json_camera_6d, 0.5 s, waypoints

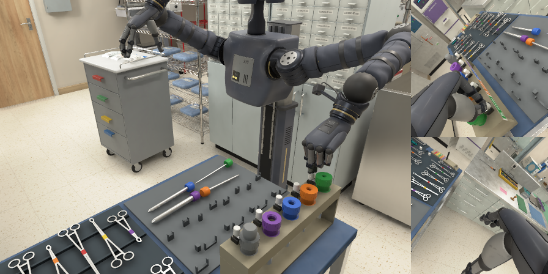R -197 -276 963, 3 89 46, -83 28 -49, 96, tips 15 -12 123, 21 106 124, 4 106 125, -13 107 122, -28 104 102. L 270 80 753, 2 89 45, 85 -25 46, 0, tips 15 -41 124, 17 -51 125, 6 -44 64, -10 -42 57, -21 -42 51. Base. Camera 590, -3 -89 -46
{"right": {"position": [-0.197, -0.276, 0.963], "rotation": [0.564, 0.365, -0.741, -0.825, 0.281, -0.490], "gripper": 0.096, "thumb": [0.015, -0.012, 0.123], "index": [0.021, 0.106, 0.124], "middle": [0.004, 0.106, 0.125], "ring": [-0.013, 0.107, 0.122], "little": [-0.028, 0.104, 0.102]}, "left": {"position": [0.270, 0.080, 0.753], "rotation": [-0.525, -0.376, 0.763, 0.851, -0.251, 0.462], "gripper": 0.000, "thumb": [0.015, -0.041, 0.124], "index": [0.017, -0.051, 0.125], "middle": [0.006, -0.044, 0.064], "ring": [-0.010, -0.042, 0.057], "little": [-0.021, -0.042, 0.051]}, "base": [0.000, 0.000, 0.000]}

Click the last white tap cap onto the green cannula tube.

{"right": {"position": [-0.197, -0.273, 0.959], "rotation": [0.564, 0.368, -0.739, -0.825, 0.283, -0.489], "gripper": 0.096, "thumb": [0.015, -0.012, 0.123], "index": [0.021, 0.106, 0.124], "middle": [0.004, 0.106, 0.125], "ring": [-0.013, 0.107, 0.122], "little": [-0.028, 0.104, 0.102]}, "left": {"position": [0.262, 0.060, 0.745], "rotation": [-0.453, -0.405, 0.794, 0.891, -0.232, 0.390], "gripper": 0.000, "thumb": [0.015, -0.038, 0.124], "index": [0.016, -0.056, 0.126], "middle": [0.006, -0.044, 0.072], "ring": [-0.010, -0.040, 0.062], "little": [-0.021, -0.039, 0.060]}, "base": [0.000, 0.000, -0.001]}
